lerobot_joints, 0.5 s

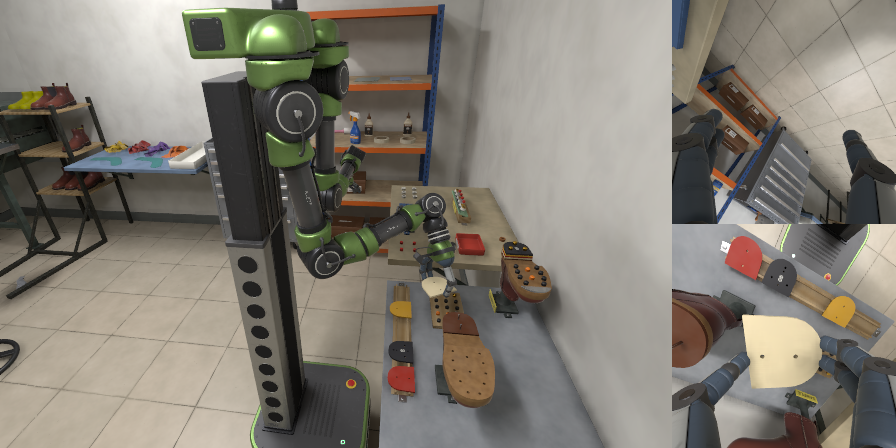R joints -34 2 103 -41 -102 -99, 445 -60 1017, 0 1 -100, -54 84 1, 73, tips 0 -45 145, 12 45 146, -12 44 146. L joints 79 -14 117 -28 -108 -33, 83 565 1004, -2 48 -88, -70 -63 -33, 126, tips 0 75 145, 12 -74 147, -12 -74 147. Torso joints 818. Base. Camera 306 -954 1703, -16 86 -48, 99 16 -3
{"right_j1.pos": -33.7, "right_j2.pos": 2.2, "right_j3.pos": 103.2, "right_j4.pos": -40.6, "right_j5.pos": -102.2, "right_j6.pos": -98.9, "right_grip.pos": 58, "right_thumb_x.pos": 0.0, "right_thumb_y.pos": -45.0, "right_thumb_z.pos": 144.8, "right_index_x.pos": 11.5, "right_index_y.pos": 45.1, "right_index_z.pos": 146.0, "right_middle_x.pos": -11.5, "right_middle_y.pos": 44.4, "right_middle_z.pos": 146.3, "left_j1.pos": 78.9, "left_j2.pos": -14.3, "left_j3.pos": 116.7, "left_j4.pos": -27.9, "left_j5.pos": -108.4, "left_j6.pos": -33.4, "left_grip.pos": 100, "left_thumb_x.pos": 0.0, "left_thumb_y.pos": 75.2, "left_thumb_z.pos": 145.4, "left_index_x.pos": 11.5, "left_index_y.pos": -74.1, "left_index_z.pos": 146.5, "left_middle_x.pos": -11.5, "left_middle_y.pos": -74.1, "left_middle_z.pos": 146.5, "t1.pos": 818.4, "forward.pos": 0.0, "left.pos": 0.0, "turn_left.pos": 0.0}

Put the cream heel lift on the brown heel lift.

{"right_j1.pos": -17.3, "right_j2.pos": 5.6, "right_j3.pos": 102.5, "right_j4.pos": -42.3, "right_j5.pos": -107.8, "right_j6.pos": -97.0, "right_grip.pos": 46, "right_thumb_x.pos": 0.0, "right_thumb_y.pos": -9.9, "right_thumb_z.pos": 137.1, "right_index_x.pos": 11.5, "right_index_y.pos": 15.1, "right_index_z.pos": 141.0, "right_middle_x.pos": -11.5, "right_middle_y.pos": 16.3, "right_middle_z.pos": 142.3, "left_j1.pos": 78.9, "left_j2.pos": -14.3, "left_j3.pos": 116.7, "left_j4.pos": -27.9, "left_j5.pos": -108.4, "left_j6.pos": -33.4, "left_grip.pos": 100, "left_thumb_x.pos": 0.0, "left_thumb_y.pos": 75.2, "left_thumb_z.pos": 145.4, "left_index_x.pos": 11.5, "left_index_y.pos": -74.1, "left_index_z.pos": 146.5, "left_middle_x.pos": -11.5, "left_middle_y.pos": -74.1, "left_middle_z.pos": 146.5, "t1.pos": 818.4, "forward.pos": 0.0, "left.pos": 0.0, "turn_left.pos": 0.0}
